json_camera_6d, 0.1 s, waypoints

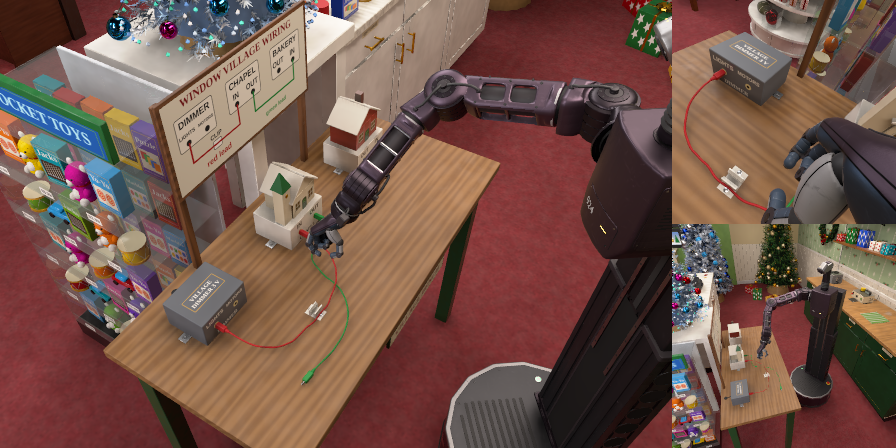R -22 77 1354, 9 92 38, -87 -11 47, 13, tips 14 22 90, 14 58 92, 5 37 62, -8 34 56, -18 33 50. Base. Camera 1189, 0 -68 -73
{"arm": {"position": [-0.022, 0.077, 1.354], "rotation": [-0.478, 0.373, -0.795, -0.874, -0.106, 0.475], "gripper": 0.013, "thumb": [0.014, 0.022, 0.090], "index": [0.014, 0.058, 0.092], "middle": [0.005, 0.037, 0.062], "ring": [-0.008, 0.034, 0.056], "little": [-0.018, 0.033, 0.050]}, "base": [0.000, 0.000, 0.000]}

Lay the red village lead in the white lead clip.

{"arm": {"position": [-0.022, 0.108, 1.387], "rotation": [-0.478, 0.372, -0.796, -0.874, -0.107, 0.475], "gripper": 0.012, "thumb": [0.014, 0.021, 0.090], "index": [0.014, 0.058, 0.092], "middle": [0.005, 0.037, 0.062], "ring": [-0.008, 0.034, 0.055], "little": [-0.018, 0.033, 0.050]}, "base": [-0.001, 0.000, -0.001]}
